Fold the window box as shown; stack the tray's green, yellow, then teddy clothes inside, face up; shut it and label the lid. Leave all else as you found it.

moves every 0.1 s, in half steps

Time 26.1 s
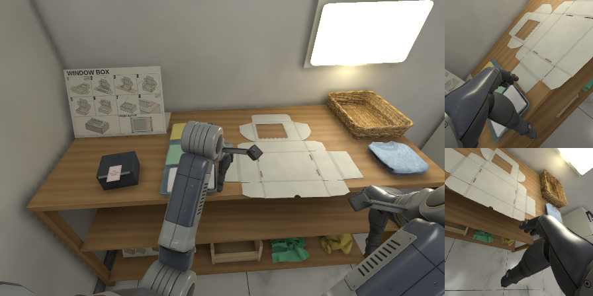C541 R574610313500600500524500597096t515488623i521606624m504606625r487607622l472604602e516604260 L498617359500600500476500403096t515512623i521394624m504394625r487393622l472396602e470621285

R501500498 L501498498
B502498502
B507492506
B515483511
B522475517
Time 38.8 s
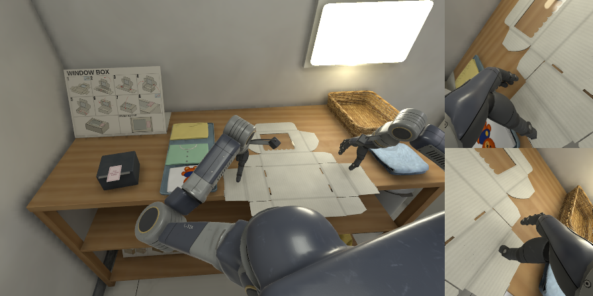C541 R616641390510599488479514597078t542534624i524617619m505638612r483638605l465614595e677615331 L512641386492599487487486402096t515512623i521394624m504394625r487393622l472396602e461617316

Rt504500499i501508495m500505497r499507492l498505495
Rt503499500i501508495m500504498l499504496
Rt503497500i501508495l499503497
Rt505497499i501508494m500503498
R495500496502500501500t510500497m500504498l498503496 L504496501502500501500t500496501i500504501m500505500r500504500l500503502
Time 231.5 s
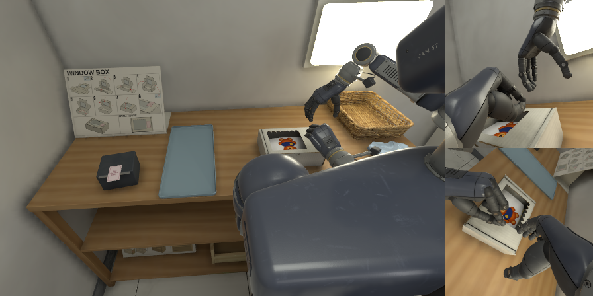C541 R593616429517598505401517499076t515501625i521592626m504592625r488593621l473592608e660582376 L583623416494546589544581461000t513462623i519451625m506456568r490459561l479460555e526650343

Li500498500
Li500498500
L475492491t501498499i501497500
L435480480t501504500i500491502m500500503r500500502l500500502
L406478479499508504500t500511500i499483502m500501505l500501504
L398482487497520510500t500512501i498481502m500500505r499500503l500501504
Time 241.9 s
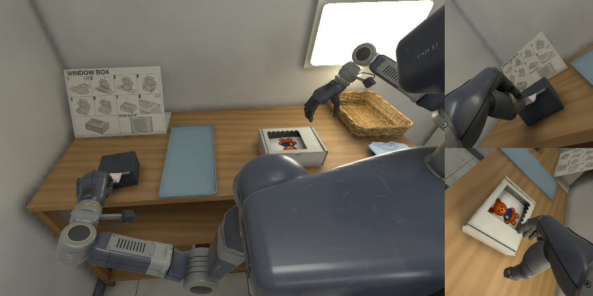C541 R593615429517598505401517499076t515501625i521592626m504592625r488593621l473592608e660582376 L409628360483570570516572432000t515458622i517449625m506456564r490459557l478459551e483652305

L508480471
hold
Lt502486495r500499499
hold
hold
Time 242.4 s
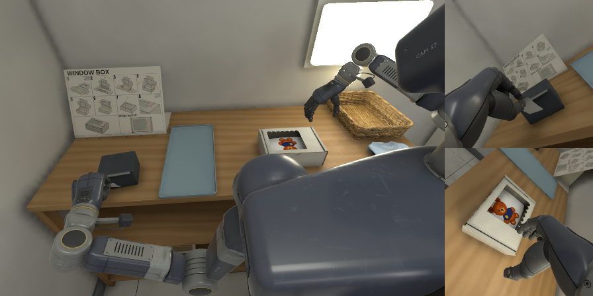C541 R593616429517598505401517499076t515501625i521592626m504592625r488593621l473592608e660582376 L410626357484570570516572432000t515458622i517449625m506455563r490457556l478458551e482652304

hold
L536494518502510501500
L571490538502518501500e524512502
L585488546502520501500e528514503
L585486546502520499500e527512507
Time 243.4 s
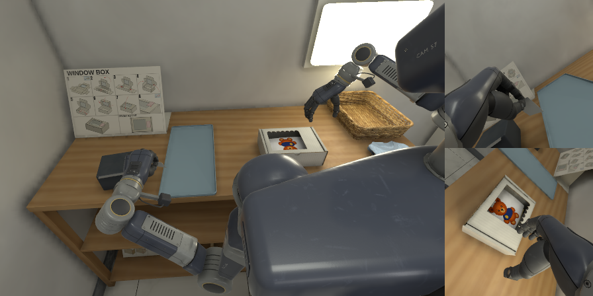C541 R593616429517598505401517499076t515501625i521592626m504592625r488593621l473592608e660582376 L445621377505568573496573432000t515458623i517449625m506455563r490457556l478458551e493656307

L582488547502522499500
L581488547502520499500
L581490545502520499500
L583490545502522499500
L583488545502522501500
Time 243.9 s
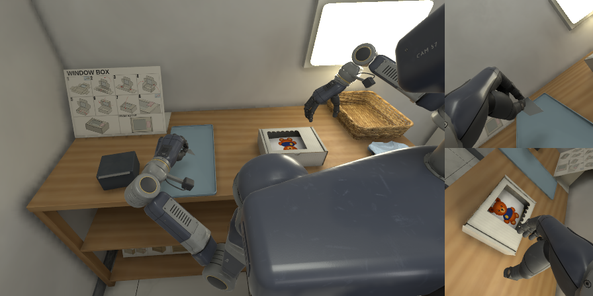C541 R593616429517598505401517499076t515501625i521592626m504592625r488593621l473592608e660582376 L468619390520567572483575435000t515458623i517449625m506455563r490457556l478458551e497657310

L581488545502520501500
L581488547502520499500
L581488547502520499500e493498511
L583488545502520501500
L583488545502520499500
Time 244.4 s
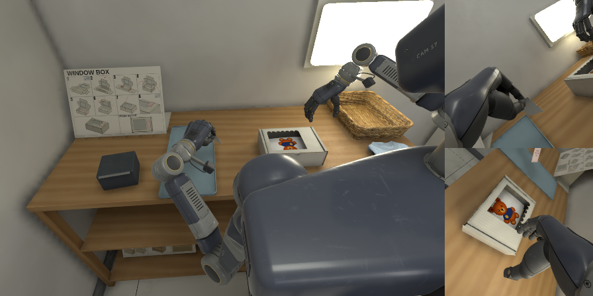C541 R593616429517598505401517499076t515501625i521592626m504592625r488593621l473592608e660582376 L491616403534566567471575441000t515458623i517449625m506455563r490457556l478458551e496657313

L582488547504520499500
L581488547504520499500
L582490543502518499500
L588496528505502497500t503486495
L592500511507484496500
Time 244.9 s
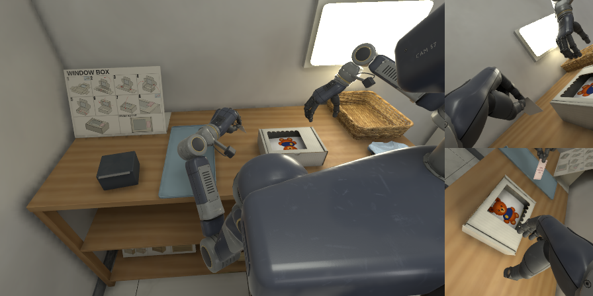C541 R593616429517598505401517499076t515501625i521592626m504592625r488593621l473592608e660582376 L514614415544564563464577447000t515458623i517449625m506455563r490457556l478458551e496656319

L597504493510470492500
L597506485510464492500
L581504485510468492500
L563502488508474494500
L554506492505476495500
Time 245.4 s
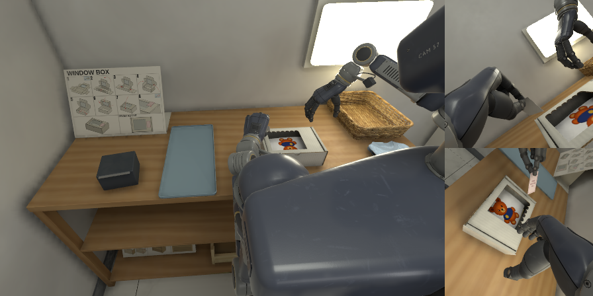C541 R593615429517598505401517499076t515501625i521592626m504592625r488593621l473592608e660582376 L537615414528556578484583447000t515458623i517449625m506455563r490457556l478458551e515661304

L552506493505478497500
L546504492507480498500
L541502493507482498500
L541504493505482497500
L541504493503482497500
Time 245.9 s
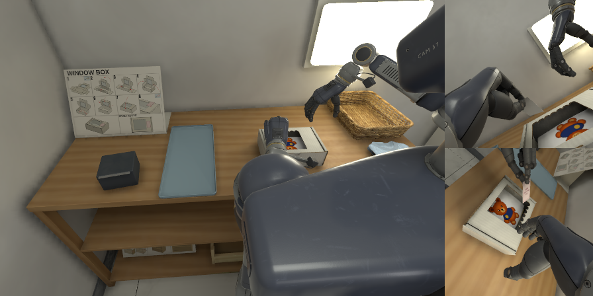C541 R593616429517598505401517499076t515501625i521592626m504592625r488593621l473592608e660582376 L550616412515551585496586449000t515458623i517449625m506455563r490457556l478458551e516660299

L547504494505480495500
L552502493507476496500
L556502492507476496500
L564502495508476494500e485490608
L577508500508478494500
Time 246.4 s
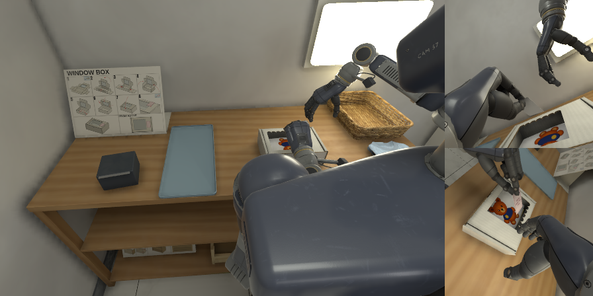C541 R593616429517598505401517499076t515501625i521592626m504592625r488593621l473592608e660582376 L565617411500546589510588454000t515458623i517449625m506455563r490457556l478458551e512660316

L587514507505482495500
L591518515
L571516515
L533508507
hold
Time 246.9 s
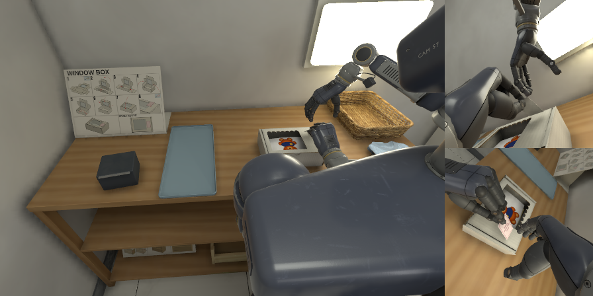C541 R594616429517598505401517499076t515501625i521592626m504592625r488593621l473592608e660582376 L584621414494544590515589458000t515458623i517449625m506455563r490457556l478458551e520653338

L496500499500500500500
hold
hold
hold
L499498498
L497500497
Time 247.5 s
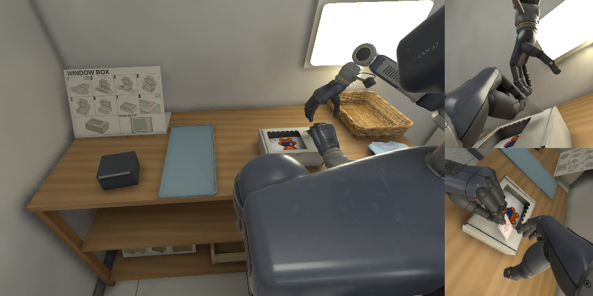C541 R593616429517598505401517499076t515501625i521592626m504592625r488593621l473592608e660582376 L584621414494544590515589458000t515458623i517449625m506455563r490457556l478458551e520653338

hold
hold
Lt504487495
L498500499
hold
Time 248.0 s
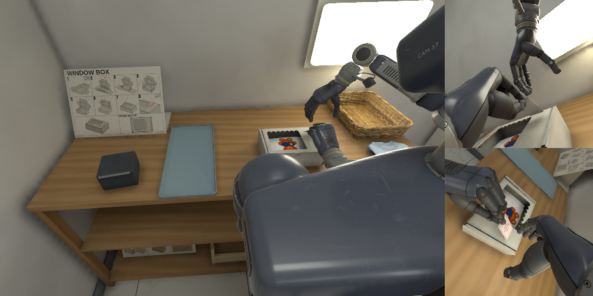C541 R593616429517598505401517499076t515501625i521592626m504592625r488593621l473592608e660582376 L583621415494544590515589458000t515458623i517449625m506455563r490457556l478458551e520653337

R498506493 L501508496507496498500
R499516487 L504518495512494495500
R500522484 L502522492509496496500
R500522484 L500520492505498497500
R500522484 L499520489
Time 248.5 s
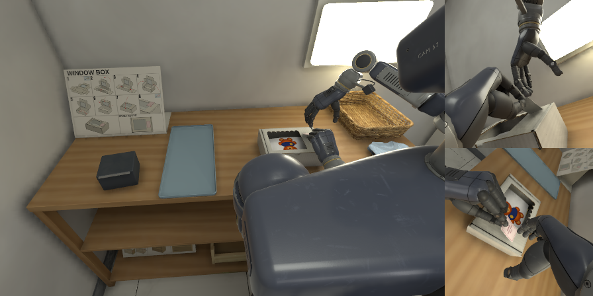C541 R594621426517598505401517499076t515501625i521592626m504592625r488593621l473592608e662585375 L584626413492538592519591464000t515458623i517449625m506455563r490457556l478458551e520654336

R500522485e510506494 L499518489
R499528487 L498512493
R499534489
R498532491
R499526496
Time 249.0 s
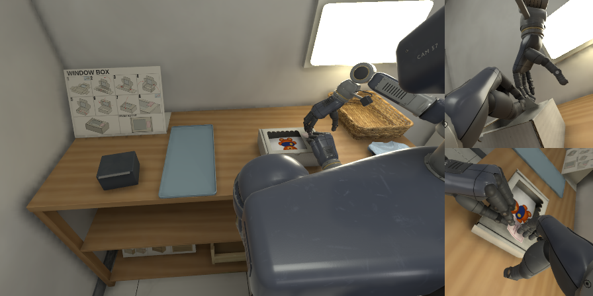C541 R594629424517598505401517499076t515501625i521592626m504592625r488593621l473592608e665589373 L584628412492538592519591464000t515458623i517449625m506455563r490457556l478458551e520655334

R499522498
R499522498501500498500
R501518496
Ri501502500
Ri502502500
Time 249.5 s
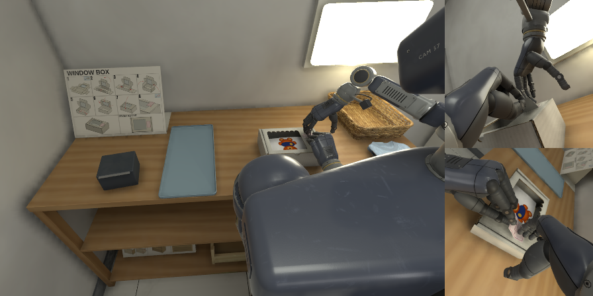C541 R593630424515599505401515500075t515501625i520591625m504592625r488593621l473592608e665592372 L584628412492538592519591464000t515458623i517449625m506455563r490457556l478458551e520655334

R501516498i502502500
Lt503489496i503518492
Ri502503500 Lt501496499i501507498
Rm500501501 Lt500501500i500499500
Ri503504500 Lt500502500i499498500
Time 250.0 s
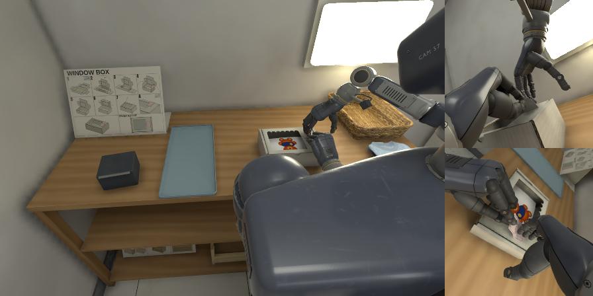C541 R593630424514599505401514500075t515501625i520591625m504592625r488593621l473593608e665592372 L584628412492538592519591464000t515460623i517449626m506455563r490457556l478458551e520655334

Rm499501501 Lt500503500i499494501
Lt500504500i499494500
Rm499502501 Lt500507500i498489499m500501505r500502503l500501501
Ri503505500 Lt501509501i499490499m500500506r500502506l501502505
Lt501509501i499494499m500500506r500501505l500501504
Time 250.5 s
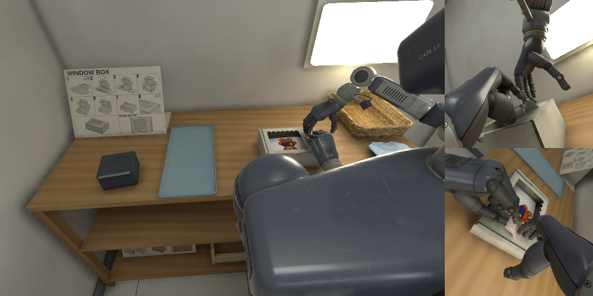C541 R593630424514599506401514500075t515501625i520591625m505592625r488593621l473593608e665592372 L584628412492538592519591464006t514468624i516440625m506456568r490459560l478460554e520655334

Lt501507501m500499504r500500503l501501506
Lm500500502r500500502
Ri504505500m498502501 Lt502502501m500500502r500500502l501501504
Lm500500502r500500502l500500502
Ri504506499m498502500 Lt503499501r500500502
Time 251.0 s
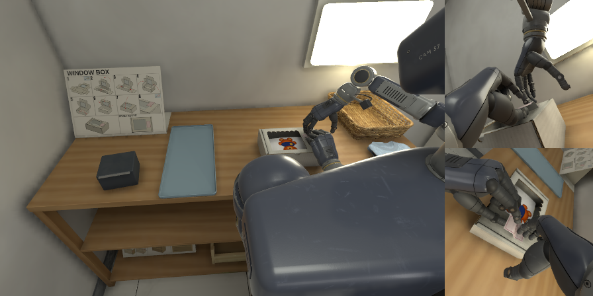C541 R593630424514599506401514500075t515501625i521591626m504593625r488593621l473593608e665592372 L584628412492538592519591464012t514474625i515439626m507455572r490459564l479461559e520655334

Lt502498500m500500502r500500502
Lt502498500
Lt502498500m500501501r500500501
Ri503506500 Lt502498500m500501501
Rm500500501 L499500498
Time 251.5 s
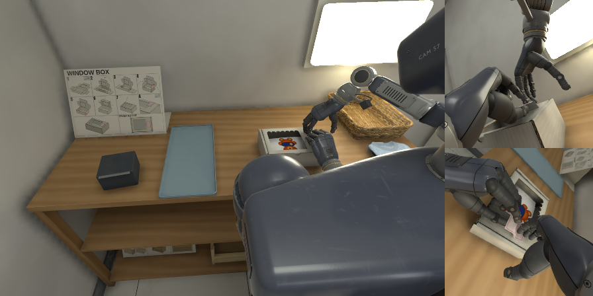C541 R594630424514599506401514500076t515501625i521592625m503593625r488593621l473593608e665592372 L584628412492538592519591464008t515471625i515439626m507456574r490459565l478461559e520655334

Ri502506500 L500500492t502499500
L499500487
Ri502507499 L500498485t501499500
Rm501500501 L500498485
L498500485t499498500
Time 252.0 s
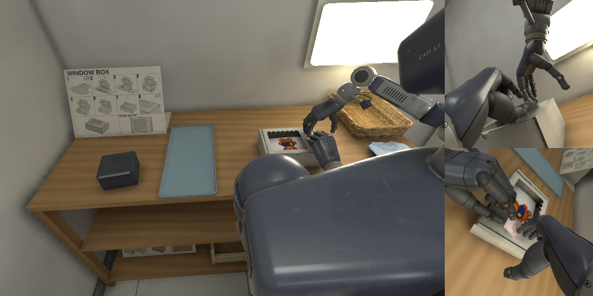C541 R594630424514599506401514500076t515501625i522592626m503593625r488593621l473593608e665592372 L584628409492538592519591464007t516470625i515439625m507456574r490459565l478461559e520655333

Rm501499501 L498500485
Ri501505499 L498500485
L499500487
hold
hold
Ri500504500m501499501
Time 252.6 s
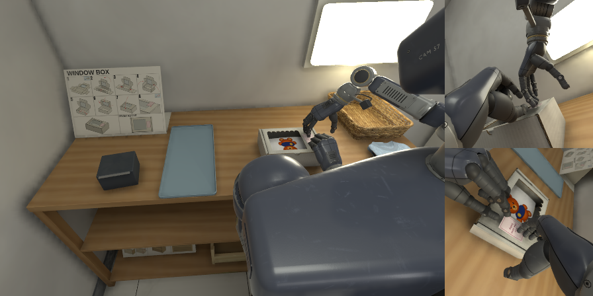C541 R593630424514599506401514500077t515501625i522593625m503593625r488593621l473593608e665592372 L584628406492538592519591464006t516468625i515439625m507456574r490459565l478461559e520656332

hold
hold
hold
Ri500504499m502499500
L498500501
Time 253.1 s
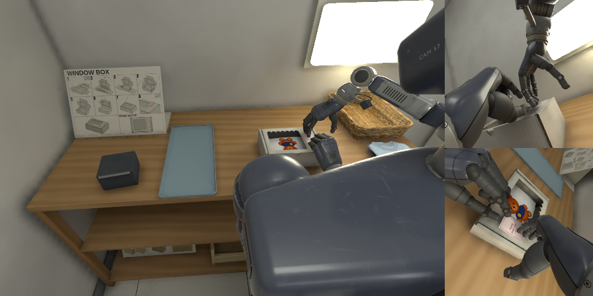C541 R593630424514599506401514500076t515501625i522593625m504592625r488593621l473593608e665592372 L584628406492538592519591464006t516468625i515439625m507456574r490459565l478461559e520656332

hold
Ri500503500m501500501
hold
L499498498
R501510498i500503500 L499488487
R501504496m500501501 L498476477
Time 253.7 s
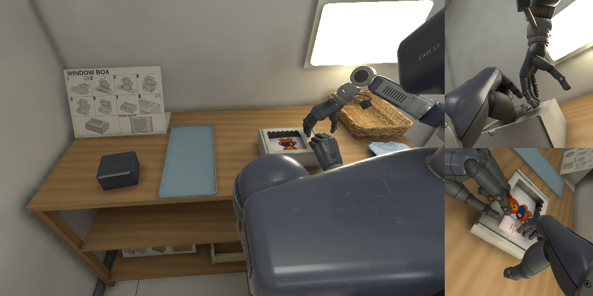C541 R593630424515599505401515500076t515501625i521594625m505592626r488593621l473593608e665592373 L584626405492538592519591464006t515468625i515439625m507456574r490459565l478461559e520656332

R501496496i500502500 L475468479498500499500
R501490496 L445464487496500501500
R498486491i500498500 L425462494494500500500
R498484485i500497500m500500499 L418462498494500500500
R500488477e513488491 L415464500492500500500
